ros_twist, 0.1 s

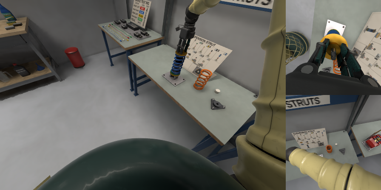R 894 -247 283, 0 0 -100, 61 -80 0, 35. Base. Camera 127 4 660, 63 4 -77, 6 -100 0

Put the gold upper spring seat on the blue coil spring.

twist: {linear: {x: 0.000, y: -0.001, z: -0.004}, angular: {x: 0.00, y: 0.00, z: 0.00}}
gripper: {position: 0.060}
cmd_vel: {linear: {x: 0.000, y: 0.000}, angular: {z: 0.00}}
